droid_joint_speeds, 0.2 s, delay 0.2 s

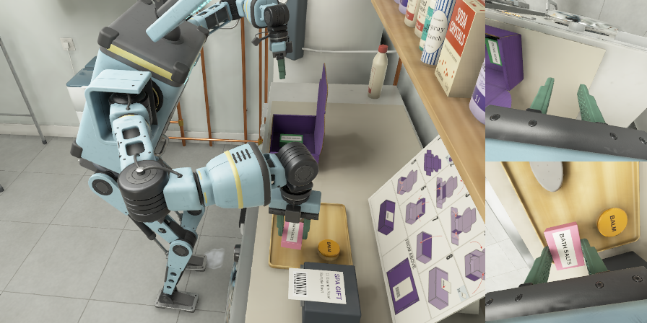R joints 115 70 -85 93 -90 92 -61, 502 -464 933, 1 1 -100, 99 -11 1, 47. L joints 134 62 -93 121 101 -82 58, 453 247 1010, 14 -20 -97, 3 98 -19, 40. Torso joints 396. Base. Camera 473 -1098 1631, -11 79 -61, 99 11 -3

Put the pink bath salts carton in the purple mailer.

[0.03, -0.04, 0.05, 0.24, 0.03, 0.07, 0.21, 0.59, 0.00, 0.00, 0.00, 0.00, 0.00, 0.00, 0.00, 0.64, 0.000, 0.000, 0.000, 0.00]
